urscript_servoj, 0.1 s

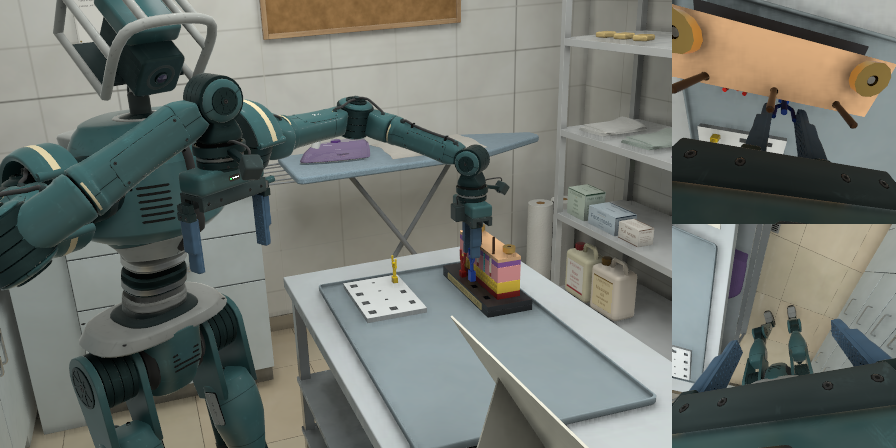R joints 96 34 -66 106 -76 115 -103, 396 -128 1229, 0 0 -100, 0 -100 0, 110. L joints 64 91 -80 84 92 -74 48, 350 592 973, 0 -1 -100, 82 -57 0, 28. Torso joints 492. Base. Camera 1110 -698 1573, -63 70 -33, 75 65 -6
servoj([1.6842, 0.5892, -1.1440, 1.8515, -1.3250, 2.0084, -1.8037]) # right
rq_move(0) # right
servoj([1.1153, 1.5808, -1.3958, 1.4663, 1.6104, -1.2956, 0.8387]) # left
rq_move(191) # left
set_torso([0.492])
set_base([0.000, 0.000, 0.0000])

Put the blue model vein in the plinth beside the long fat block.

servoj([1.1093, 1.5768, -1.4001, 1.4618, 1.6107, -1.2834, 0.8371]) # left
rq_move(209) # left
set_base([0.000, 0.000, -0.0001])
